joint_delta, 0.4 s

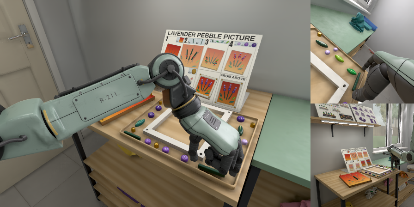R joints 42 2 99 -30 -79 55, 381 -386 45, 0 0 -100, -11 -99 0, 52, tips 19 8 149, 19 105 150, 8 52 89, -14 49 79. Torso joints 716. Base. Camera 50 -395 416, 77 37 -52, 40 -91 -6

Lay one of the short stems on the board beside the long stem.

R500500490499509505500t500501500i500499500m500500499r500500499 B500500500
